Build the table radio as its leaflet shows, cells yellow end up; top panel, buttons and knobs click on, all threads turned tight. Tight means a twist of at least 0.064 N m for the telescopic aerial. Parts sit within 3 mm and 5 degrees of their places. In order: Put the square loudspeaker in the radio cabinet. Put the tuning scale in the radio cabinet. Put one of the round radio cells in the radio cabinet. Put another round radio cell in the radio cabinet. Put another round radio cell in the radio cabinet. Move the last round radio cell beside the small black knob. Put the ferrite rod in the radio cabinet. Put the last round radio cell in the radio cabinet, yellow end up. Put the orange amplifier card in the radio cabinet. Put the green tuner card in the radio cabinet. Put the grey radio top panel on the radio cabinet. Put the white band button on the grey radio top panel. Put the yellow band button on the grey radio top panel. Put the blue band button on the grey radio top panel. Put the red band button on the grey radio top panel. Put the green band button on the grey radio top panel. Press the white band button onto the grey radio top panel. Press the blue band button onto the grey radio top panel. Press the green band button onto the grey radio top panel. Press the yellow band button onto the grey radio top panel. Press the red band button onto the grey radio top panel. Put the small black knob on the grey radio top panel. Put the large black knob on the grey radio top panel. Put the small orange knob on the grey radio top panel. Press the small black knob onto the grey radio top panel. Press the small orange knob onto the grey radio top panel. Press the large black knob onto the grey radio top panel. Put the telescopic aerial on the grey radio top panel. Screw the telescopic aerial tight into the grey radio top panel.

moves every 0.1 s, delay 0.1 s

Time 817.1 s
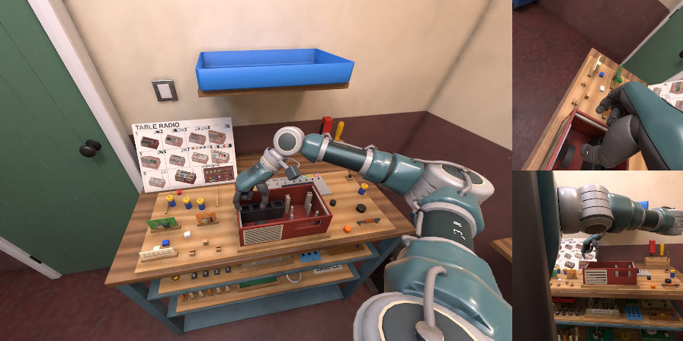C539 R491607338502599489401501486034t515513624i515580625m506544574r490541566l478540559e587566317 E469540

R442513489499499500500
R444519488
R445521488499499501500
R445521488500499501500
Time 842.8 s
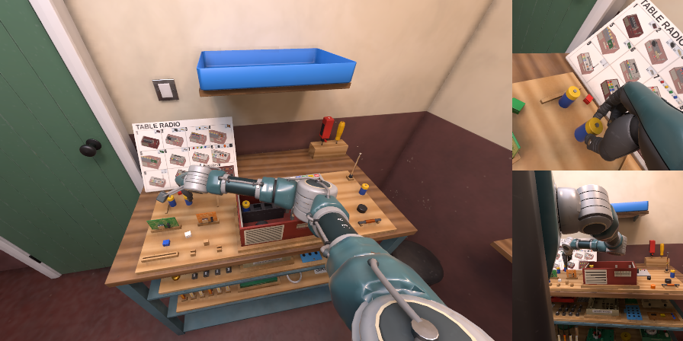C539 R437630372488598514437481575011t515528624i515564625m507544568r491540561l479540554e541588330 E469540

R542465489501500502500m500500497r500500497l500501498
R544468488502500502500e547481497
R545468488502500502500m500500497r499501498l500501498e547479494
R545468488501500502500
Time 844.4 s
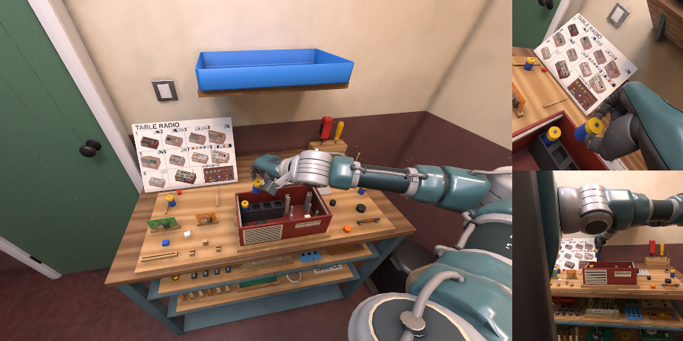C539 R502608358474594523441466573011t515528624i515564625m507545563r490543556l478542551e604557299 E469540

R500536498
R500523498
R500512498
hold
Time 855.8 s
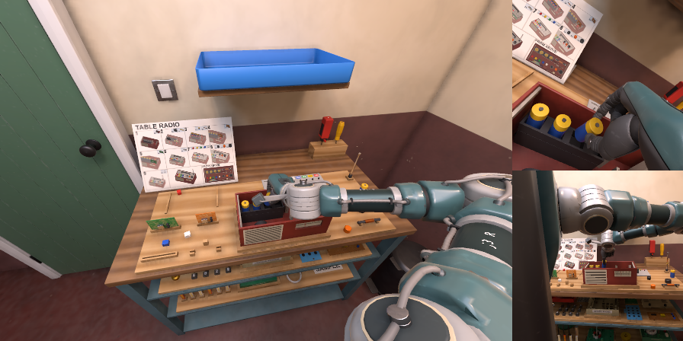C539 R512619360482594528487470594011t515529624i516565625m506545562r490543556l478542551e602562302 E469540

R499502499499500499500
R499505499498500499500
R499507499
R500506498499500500500
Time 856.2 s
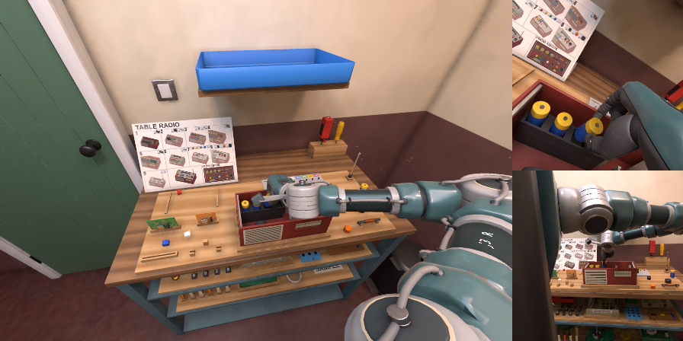C539 R511621360482595526487472595011t515529624i516565625m506545562r490543556l478542551e602563303 E469540

R501503497
R502501497
R499500499497500496500
R496499501494501491500
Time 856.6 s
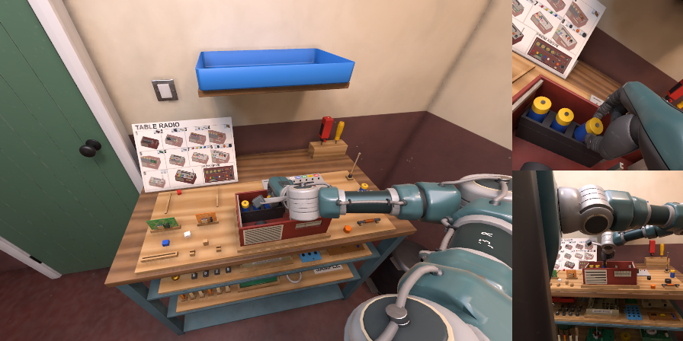C539 R512622360484596524486474596011t515529624i516565625m506545562r490543556l478542551e601563303 E469540

R493499503493500489500
R493500503493500490500e486508515
R495504501495500493500
R497507500
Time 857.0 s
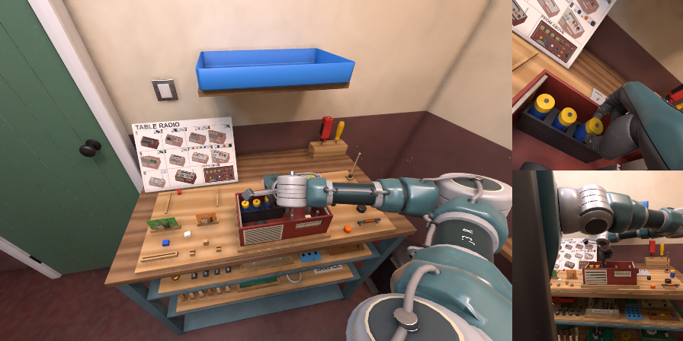C539 R510623361496599516484484597011t515529624i516565625m506545562r490543556l478542551e597567308 E469540

R499510499
R500509499
hold
hold
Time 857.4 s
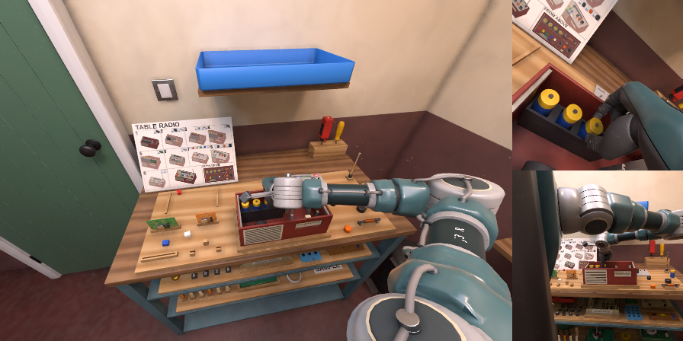C539 R510627361498599515484485598011t515529624i516565625m506545562r490543556l478542551e595568309 E469540

R499500499
hold
Rt501509498i501492498
Rt500503499i500497499
Rt500499500i500501500
Rt500499500i500501500
Rt500498500i500502500
Rt500498500i500502500
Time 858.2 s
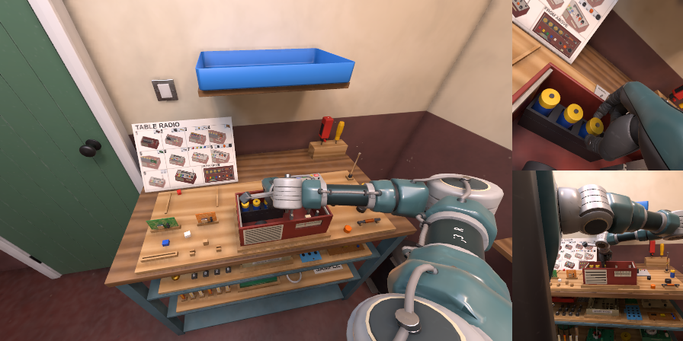C539 R510627361498599515484485598014t515527624i515567625m506545562r490543556l478542551e595569309 E469540

Rt500496500i500503500
Rm500500501
Ri500503500
hold
R500497499
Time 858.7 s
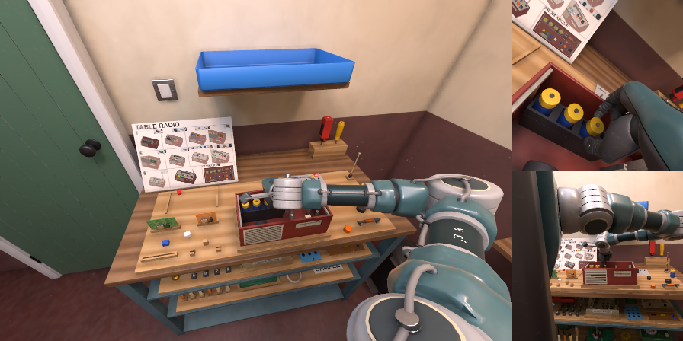C539 R510627361498599515484485598018t515523624i515568625m506545563r490543556l478542551e595569310 E469540

R501486499i500503500
R504473500500501500500
R516463504500502500500i500503500
R530462507500503500500i500500501m500499505r500499502l500499501
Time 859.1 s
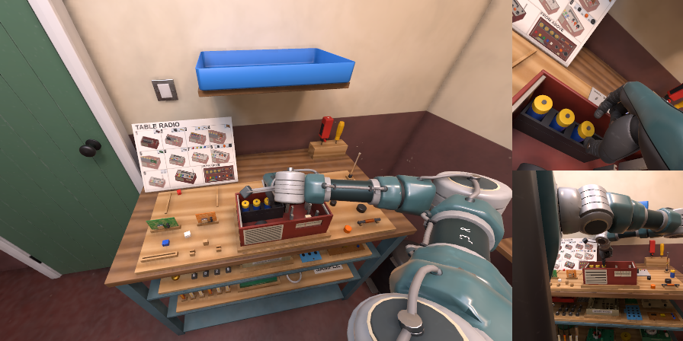C539 R513618362498599515485485598020t515523624i515571625m506545563r490543556l478542551e598565307 E469540

R545473511501503500500i500499500m500498507r500498506l500498505
R553488514501503500500m500498508r500498504l500499504
R556500516501504500500m500500506r500498506l501499506
R556505516500504500500m500500502r500499505
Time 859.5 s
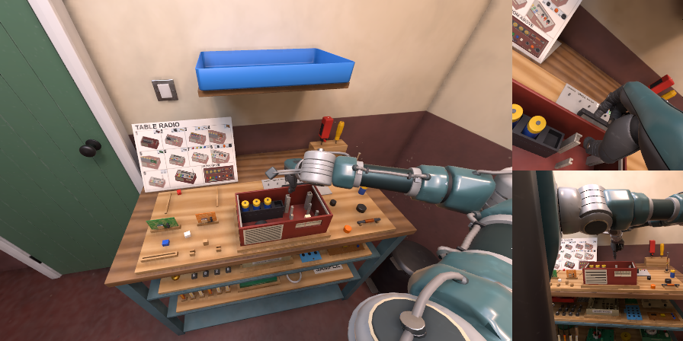C539 R533611368499599516490484598018t515523624i515570625m506543572r490541561l478540555e607553295 E469540

R556508515500504500500m500501502r500499505l501499504
R557507515501504500500r500500502l500500502
R557508514501504500500r500500501
R556507515501505500500m500500501e506490483
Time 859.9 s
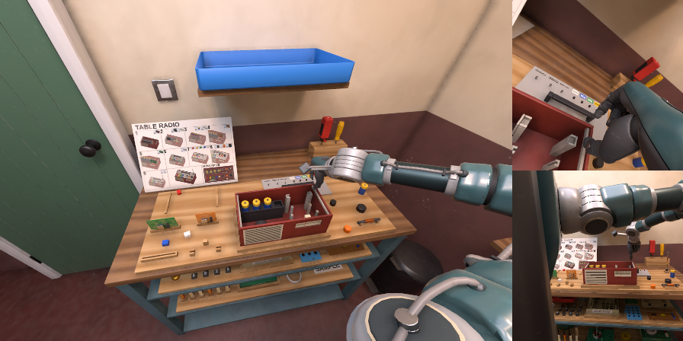C539 R556615375499599516495484599019t515523624i515570625m506543573r490540566l478539559e612544285 E469540

R556507515501505500500
R556507516501505500500
R556508515501504499500
R556508515501504500500
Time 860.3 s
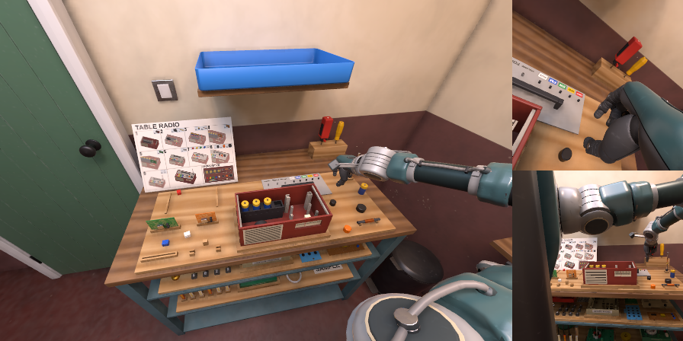C539 R580618382500599517502483599019t515523624i515570625m506543574r490540566l478539559e612542281 E469540

R556507515501504500500
R556508515500504499500
R553510515500503499500
R549513514501503500500
